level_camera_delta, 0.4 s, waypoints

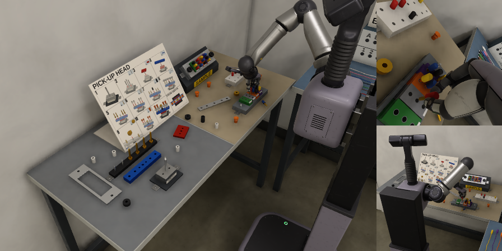R 287 902 1310, 0 100 0, 61 0 80, 2, tips 13 29 104, 13 49 105, 6 37 54, -9 35 48. Base. Camera 1833, 0 65 76, 100 0 0

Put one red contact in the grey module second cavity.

R500502500500500500498t500506498i501492498m500500500r500500500 B500500500
